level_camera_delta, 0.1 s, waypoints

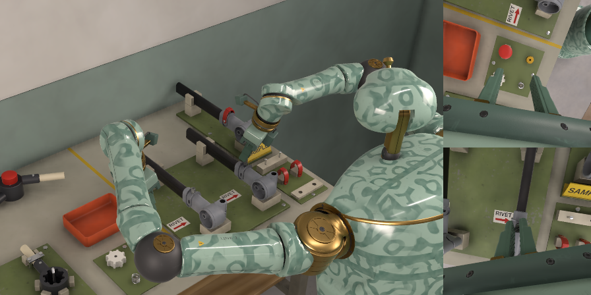R 119 1132 1538, -30 94 15, 45 0 89, 9. L -125 1074 1259, 18 97 19, 73 0 -68, 45. Base. Camera 1249, 3 59 81, 100 -5 0

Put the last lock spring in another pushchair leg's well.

R499502500500500500491 L500500500500500500500 B500500500
